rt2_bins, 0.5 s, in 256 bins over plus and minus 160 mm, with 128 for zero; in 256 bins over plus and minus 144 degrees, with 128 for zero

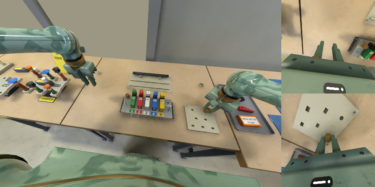R 420 -320 42, 0 0 -100, 68 73 0, 21. L 443 306 133, 0 0 -100, -1 -100 0, 28. Base. Camera 157 9 496, 57 7 -82, 13 -99 0

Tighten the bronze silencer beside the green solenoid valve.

0 130 156 160 128 128 150 255 127 85 124 128 128 148 189 128 128 128
